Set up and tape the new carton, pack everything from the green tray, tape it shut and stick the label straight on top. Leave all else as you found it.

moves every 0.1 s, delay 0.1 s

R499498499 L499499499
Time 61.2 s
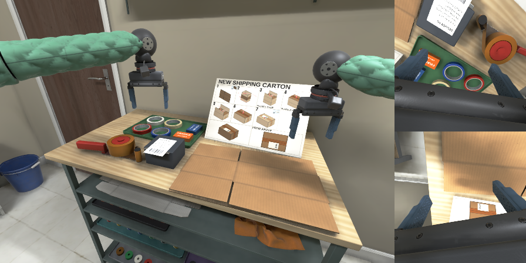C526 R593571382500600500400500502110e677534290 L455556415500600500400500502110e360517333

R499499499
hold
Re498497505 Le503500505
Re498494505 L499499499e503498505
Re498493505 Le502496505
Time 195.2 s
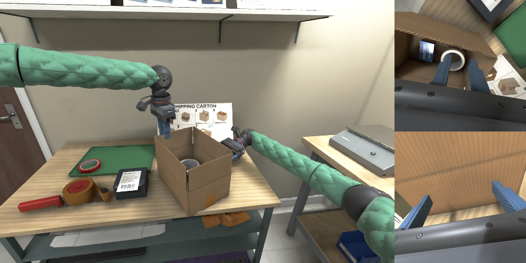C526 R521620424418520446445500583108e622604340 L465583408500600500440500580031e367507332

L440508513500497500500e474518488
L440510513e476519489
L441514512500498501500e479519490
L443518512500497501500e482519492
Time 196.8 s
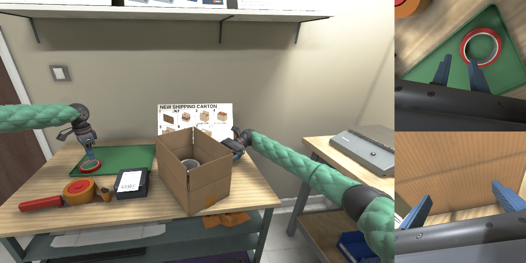C526 R521620425418520446445500583108e623604340 L373624430501600500431501572031e334536312

hold
hold
hold
hold
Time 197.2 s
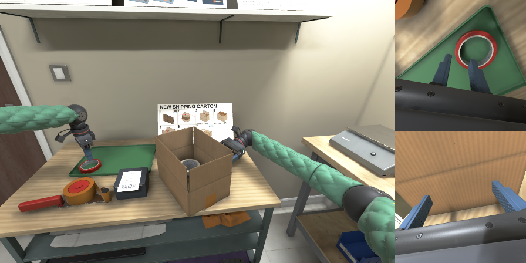C526 R522619425418520446445500583108e623604340 L372624430500600501430500572031e333537312

L502498499
L503498499
hold
hold
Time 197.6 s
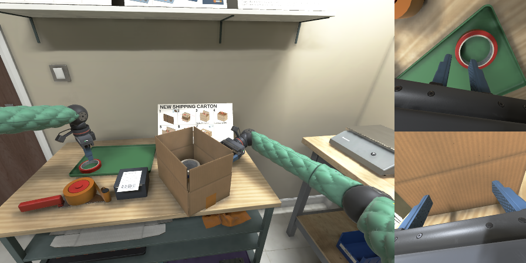C526 R522620425418520446445500583108e623604340 L372624430500600500430500572031e334537312

hold
L501511497
L502524495
L502530495
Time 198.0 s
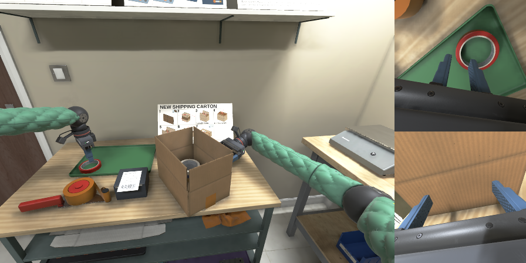C526 R521619425418520446445500583108e623604340 L372628430500600500430500572031e333538312

L502527497e509511514
L501524498
L501520498
L501513498
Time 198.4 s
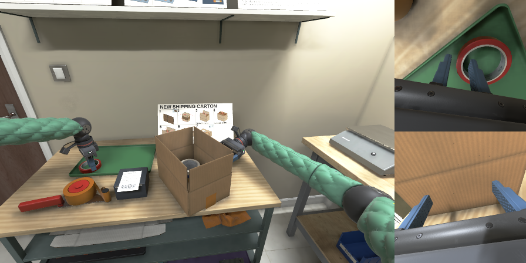C526 R522620425418520446445500583108e623604340 L373639429500600500430500572031e334541313

hold
hold
L500497498499500500476
hold
